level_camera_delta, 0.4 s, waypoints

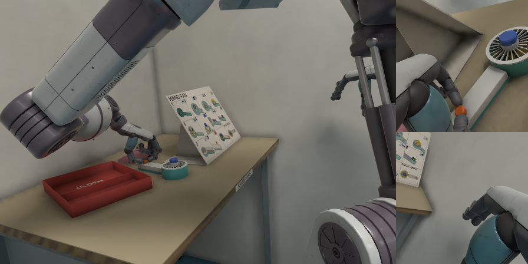R 549 177 1091, -12 94 32, -35 -34 87, 119, tips 21 -14 152, 30 130 154, 6 130 154. L -228 333 1069, 0 100 1, -88 1 -47, 8, tips 25 -38 131, 27 -77 134, 9 -56 80. Base. Camera 358, -2 21 98, 100 8 0

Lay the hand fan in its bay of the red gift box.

R500501500t500500500i500500500m500500500 L500493500500500500502t499500502i499498501m500501510 B501500500
